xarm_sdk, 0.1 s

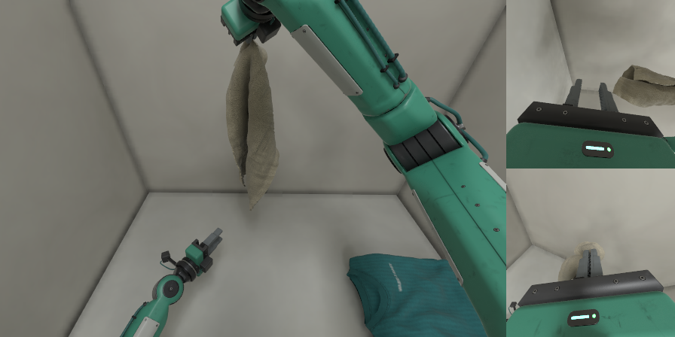R 661 6 1607, 88 13 -46, 36 -82 45, 3. L 576 117 1039, 84 -53 -5, -1 -10 100, 34. Base. Head 0 38. Camera 142 0 1664, 79 0 -61, 0 -100 0
right.set_servo_cartesian([661.0, 6.0, 1607.3, 136.0, -49.9, 59.9])
right.set_gripper_position(20)
left.set_servo_cartesian([575.5, 116.8, 1039.3, 92.7, -5.0, 57.4])
left.set_gripper_position(265)
base.move(0.0, 0.0, 0.0)
head.move(-0.1, 37.8)

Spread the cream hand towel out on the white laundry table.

right.set_servo_cartesian([662.0, 12.4, 1615.5, 135.9, -49.9, 58.8])
left.set_servo_cartesian([576.4, 112.6, 1041.0, 91.3, -12.2, 60.2])
base.move(0.1, 0.0, 0.0)
head.move(-0.1, 37.9)
